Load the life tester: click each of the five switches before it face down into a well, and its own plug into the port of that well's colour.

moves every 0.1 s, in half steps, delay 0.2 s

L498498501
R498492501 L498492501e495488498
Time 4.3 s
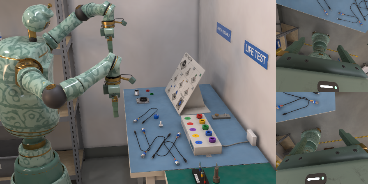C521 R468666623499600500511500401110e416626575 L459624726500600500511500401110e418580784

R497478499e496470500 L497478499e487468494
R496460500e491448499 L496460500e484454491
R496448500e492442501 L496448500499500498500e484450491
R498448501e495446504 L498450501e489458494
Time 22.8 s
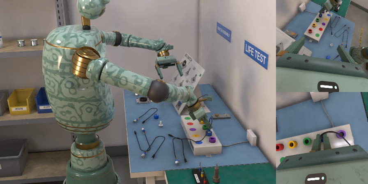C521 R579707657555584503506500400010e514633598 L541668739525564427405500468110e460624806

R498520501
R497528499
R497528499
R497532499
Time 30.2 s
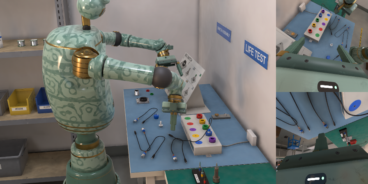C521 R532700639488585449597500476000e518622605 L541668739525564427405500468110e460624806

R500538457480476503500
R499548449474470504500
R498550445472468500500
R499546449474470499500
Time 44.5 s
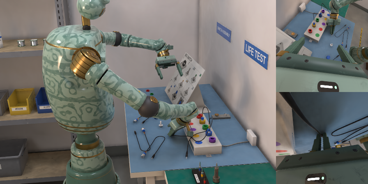C521 R531726679460580545425500434008e504654607 L541668740525564427405500468110e460624806

R511414474483482485500e533438468
R519418465475476475500
R524430456471470468500
R526446451468468463500
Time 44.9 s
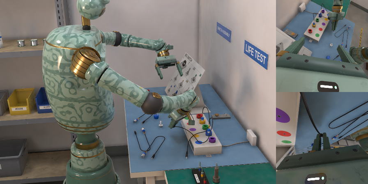C521 R534709675465587535431501428008e510642600 L541668739525564427405500468110e460624806

R527454449470466460500
R530464445472466455500
R530472445474466454500
R530480445478466453500
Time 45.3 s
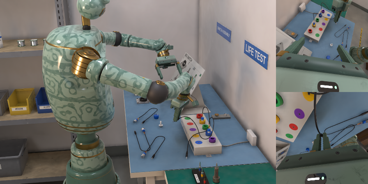C521 R539699666483598512447501415008e513633597 L541668740525564427405500468110e460624806

R531486447482466453500
R533496447486466452500
R535504446487466449500
R537514447491468448500
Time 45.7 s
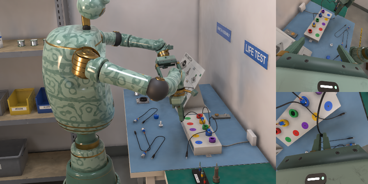C521 R547694653521598495474501403008e512629586 L541668740525564427405500468110e460624806

R542524447495468448500
R543540456498472456500
R545554466500476466500
R536554482499486481500
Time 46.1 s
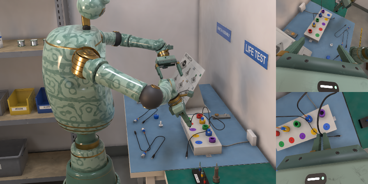C521 R555699642556583499498500400008e503635574 L541668740525564427405500468110e460624806

R523542493501496491500
R513522499501500497500
R504508499
R500500500
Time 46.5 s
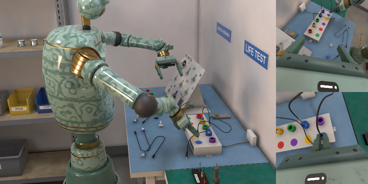C521 R561709639566575504506500400008e501639574 L541668740525564427405500468110e460624806

hold
hold
R500506500500500504500
R502512499498500507500
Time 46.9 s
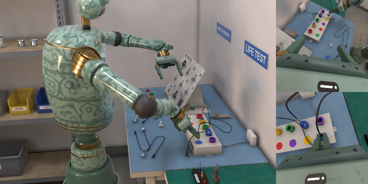C521 R562709639565575504506500400008e501639574 L541668739525564427405500468110e460624806

R501516497
R499516498501500502500
R497510499
hold
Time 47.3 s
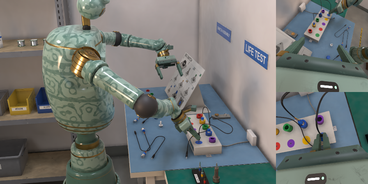C521 R562712639563578504507500400008e501640575 L541668740525564427405500468110e460624806

hold
R498510501e504498505
R498518501
R498522501
R498526501
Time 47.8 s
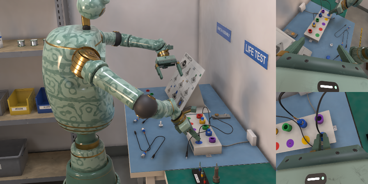C521 R562713639563577504507500400008e501640576 L541667739525564427405500468110e460624806

R498526501
R498522501
hold
hold
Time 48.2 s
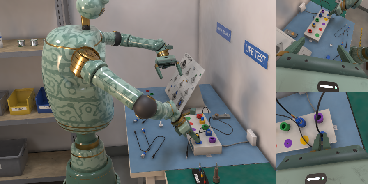C521 R562715639564576504506500400008e501641576 L540667739525564427405500468110e460624806

R498510501
R498500501
R498498501
hold
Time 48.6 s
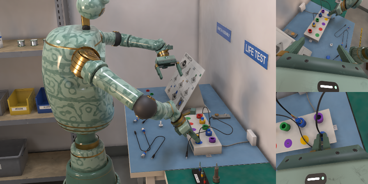C521 R562715639564577504506500400008e501641576 L541668739525564427405500468110e460624806

hold
hold
R498496501500500500516
hold
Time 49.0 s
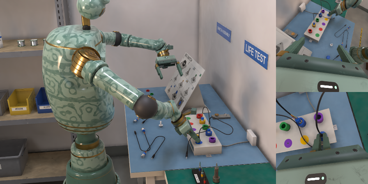C521 R562715639563578504507500400008e501641576 L541668739525564427405500468110e460624806

hold
hold
R497498499
R484480498
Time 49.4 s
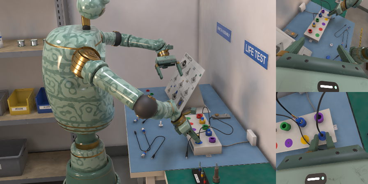C521 R562714639563577504507500400024e501641576 L541667740525564427405500468110e460624806

R469460497500496504500
R460444492499482513500e497450460
R458438486496466523520
R464446484492456529500
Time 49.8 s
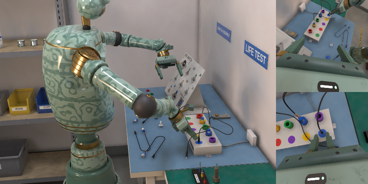C521 R557709638561579506509500400024e500639573 L541668739525564427405500468110e460624806

R475458484489450532500
R483472485487448533500
R487482484484446532500
R487492484482446531500
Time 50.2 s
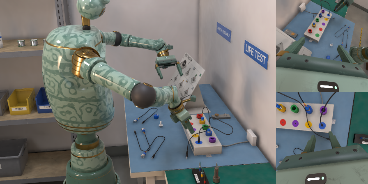C521 R551698634536592517545499411044e500622564 L541667739525564427405500468110e460624806

R490498485479446529500
R490508487474448527500
R490516487473448523500
R492524486470448518500
